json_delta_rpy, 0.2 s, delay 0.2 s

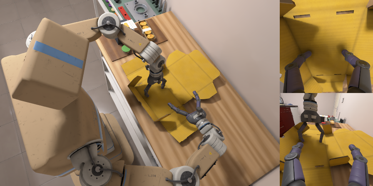R 523 -147 98, 6 97 -24, 100 -4 8, 126, tips 0 -73 146, 0 72 147. L 451 -14 18, 1 -21 -98, 100 7 0, 85, tips 0 51 146, 0 -50 146. Base. Camera 103 -357 936, 26 36 -90, 88 -48 6

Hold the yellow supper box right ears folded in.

{"right": {"position": {"x": 5.5, "y": 3.3, "z": -16.0}, "rotation": {"roll": -1.5, "pitch": 4.8, "yaw": -0.3}}, "left": {"grip": 0.68}}
